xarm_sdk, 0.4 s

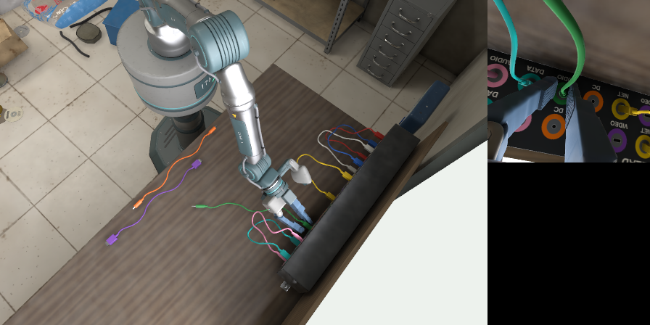R 724 -309 41, 86 -16 -49, 19 98 0, 21. Base. Camera 658 -609 1067, -18 34 -92, 87 50 1
arm.set_servo_cartesian([724.1, -308.7, 41.1, 180.0, 60.7, 169.1])
arm.set_gripper_position(197)
base.move(0.0, 0.0, 0.0)

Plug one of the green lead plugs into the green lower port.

arm.set_servo_cartesian([724.1, -308.9, 42.5, 179.9, 60.8, 169.1])
arm.set_gripper_position(0)
base.move(0.2, -0.1, 0.0)
